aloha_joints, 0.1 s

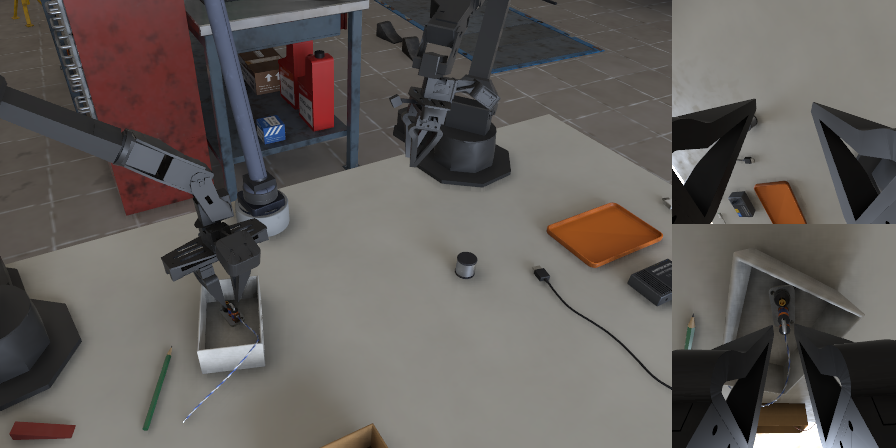R joints 73 3 123 -14 51 81, 195 -161 869, 21 2 -98, -1 100 2, 19. L joints 65 -23 127 2 59 119, 177 209 982, 10 -28 -96, -81 54 -24, 51. Camera 775 -370 1482, -64 45 -62, 57 82 0
[1.130, -0.409, 2.216, 0.033, 1.038, 2.078, 0.77, 1.276, 0.056, 2.141, -0.250, 0.882, 1.417, 0.29]

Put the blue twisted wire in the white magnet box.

[1.130, -0.409, 2.216, 0.033, 1.038, 2.078, 0.77, 1.268, -0.015, 2.128, -0.227, 0.933, 1.296, 0.45]
